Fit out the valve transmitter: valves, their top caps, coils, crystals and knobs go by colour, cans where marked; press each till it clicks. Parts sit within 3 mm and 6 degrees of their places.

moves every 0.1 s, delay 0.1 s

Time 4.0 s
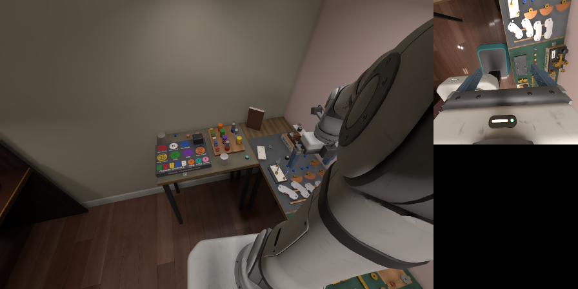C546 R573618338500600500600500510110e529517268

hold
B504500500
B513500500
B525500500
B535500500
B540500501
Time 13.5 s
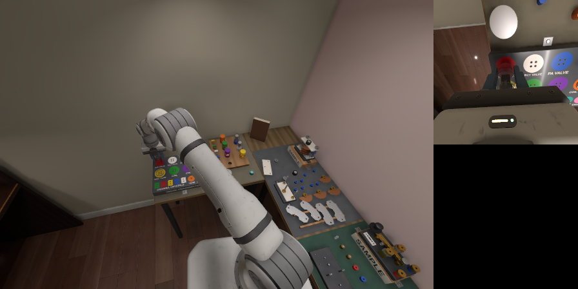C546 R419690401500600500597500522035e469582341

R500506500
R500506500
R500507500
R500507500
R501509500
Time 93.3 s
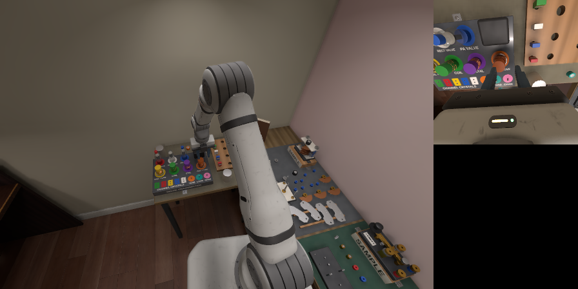C546 R483678397500600500597500522040e503550339

R542514505
R537520505
R529522504
R517520502
R508516501
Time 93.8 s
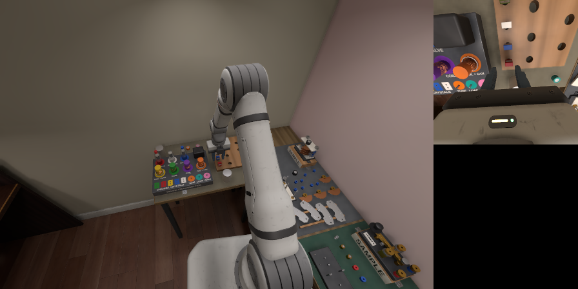C546 R501688399499600500597501522040e513554345

R502509500
hold
hold
R500499500
R500501500
R500508500
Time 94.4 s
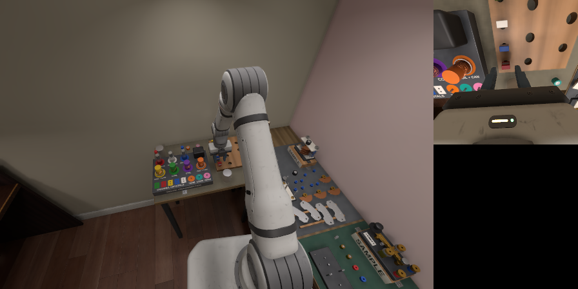C546 R502690399500600500597500522040e513555347

R500516500500500500488
R500518500
R500516500
R500508500
hold
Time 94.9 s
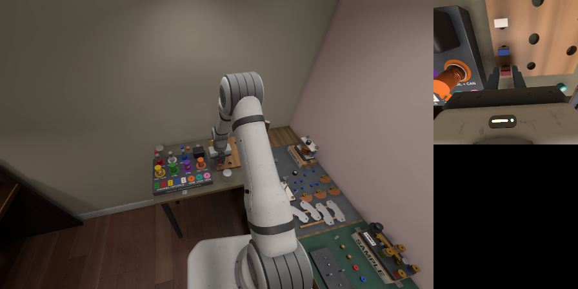C546 R502698399500600500597500522028e513561350

R500500500
R500500500500500500472
hold
hold
hold
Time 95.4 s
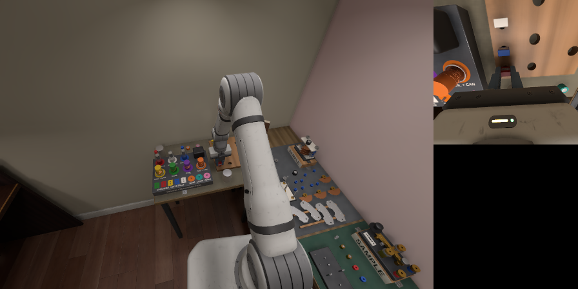C546 R502698399500600500597500522020e513561351

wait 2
R500490499
R500479499500498500500
R498472498500492500500
R495471497500487500500
R489471495500484500500
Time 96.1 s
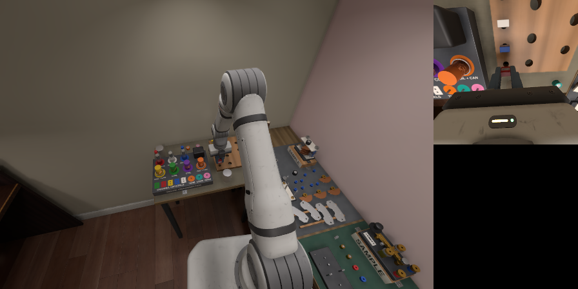C546 R501689399500600500595500530020e513553345

R482472492500482500500
R476476489500482500500
R473482487500482500500
R471487486500482500500
R469491485500482500500
